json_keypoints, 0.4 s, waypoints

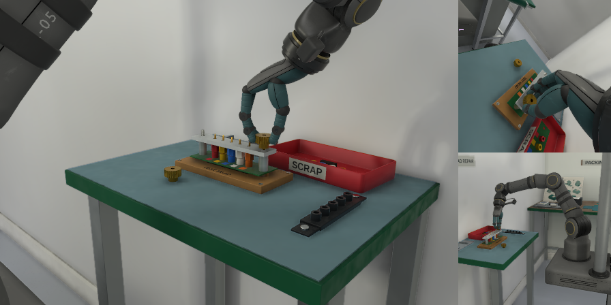R 490 19 74, 0 0 -100, -9 100 0, 19, tips 13 23 105, 21 53 106, 5 55 105. Base. Camera 39 -319 206, 72 64 -27, 67 -74 0
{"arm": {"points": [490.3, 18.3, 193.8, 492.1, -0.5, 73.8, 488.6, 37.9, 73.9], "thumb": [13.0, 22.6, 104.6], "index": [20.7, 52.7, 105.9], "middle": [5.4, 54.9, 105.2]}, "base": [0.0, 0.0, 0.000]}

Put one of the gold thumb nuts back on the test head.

{"arm": {"points": [491.3, 18.8, 193.6, 482.3, 11.0, 73.6, 500.5, 26.7, 73.6], "thumb": [14.3, 34.5, 101.1], "index": [19.1, 44.8, 103.6], "middle": [4.9, 49.6, 103.3]}, "base": [0.1, 0.3, 0.000]}
